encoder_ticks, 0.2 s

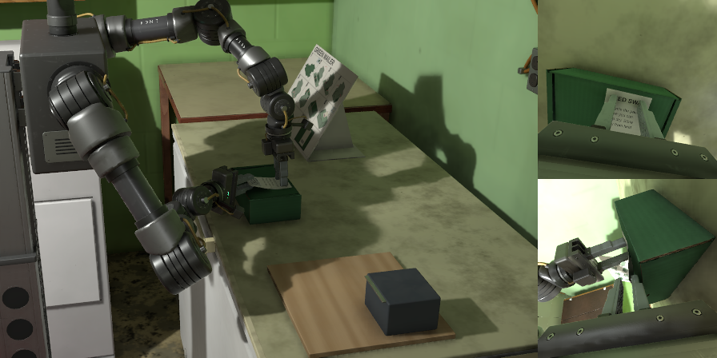R joints 29 32 -88 121 46 -28 -65, 481 -30 91, 80 59 -9, -11 0 -99, 16. L joints 103 -9 -125 73 -57 18 -6, 578 -8 83, 7 0 -100, -1 -100 0, 36. Torso joints 838. Base. Camera 43 -1754 870, 25 88 -40, 96 -27 1
2379,2414,1048,3423,2567,1734,1303,16,3218,1948,623,2884,1404,2251,1984,36,838,0,0,2048

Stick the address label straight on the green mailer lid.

2374,2422,1049,3442,2571,1730,1294,16,3214,1946,621,2881,1405,2250,1984,36,838,0,0,2048
